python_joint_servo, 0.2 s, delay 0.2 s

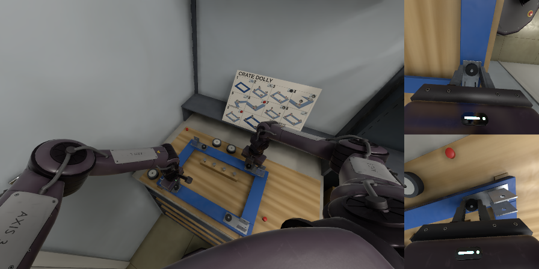R joints 43 59 -67 72 -65 -15 157, 450 -424 58, 0 0 -100, -88 -47 0, 27. L joints 83 -6 -134 66 -47 9 -151, 474 -11 57, 0 0 -100, -66 75 0, 37. Torso joints 921. Base. Camera 131 -30 791, 63 -23 -74, -34 -94 0
right.servo_j([0.754, 1.037, -1.170, 1.260, -1.131, -0.266, 2.736])
right.gripper.move(0.027)
left.servo_j([1.440, -0.096, -2.334, 1.144, -0.824, 0.159, -2.637])
left.gripper.move(0.037)
torso.move(0.921)
base.move(0.000, 0.000, 0.000)

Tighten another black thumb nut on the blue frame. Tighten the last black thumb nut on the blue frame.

right.servo_j([0.756, 1.038, -1.176, 1.263, -1.131, -0.263, 2.704])
right.gripper.move(0.042)
left.servo_j([1.437, -0.089, -2.323, 1.153, -0.829, 0.142, -2.604])
left.gripper.move(0.042)
